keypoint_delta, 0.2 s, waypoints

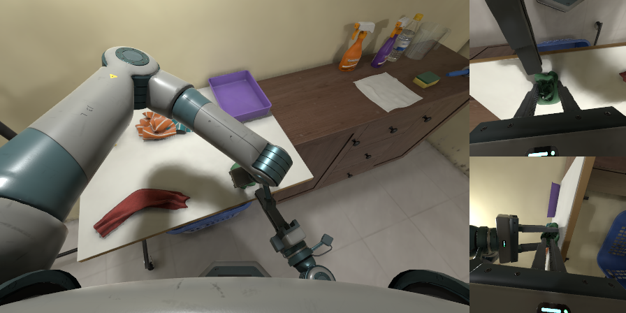R 76 579 253, -47 0 88, 0 100 0, 9. L 30 598 327, -17 90 40, -92 0 -39, 47. Base. Head 0 56. Camera 1446, 0 83 56, 100 0 0

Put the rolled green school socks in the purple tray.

R500500500499496501499505500 L500500500510500505490500496 B500500499 E500500
